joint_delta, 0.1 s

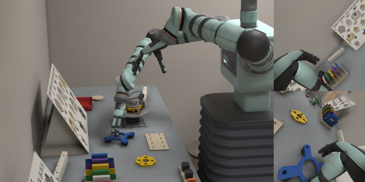R joints 75 41 -96 80 104 -26 -12, 516 -69 52, 1 0 -100, 43 90 1, 76, tips 12 -5 105, 18 84 105, 3 84 106. L joints 100 88 -70 126 110 -91 91, 437 240 404, 0 0 -100, -100 0 0, 81, tips 13 10 103, 18 -89 104, 3 -90 105. Torso joints 306. Base. Camera 643 1691 859, -11 -93 -34, -99 11 0

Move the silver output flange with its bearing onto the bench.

R505504501505503494505500t500500500i500500500m500500500 B500500500
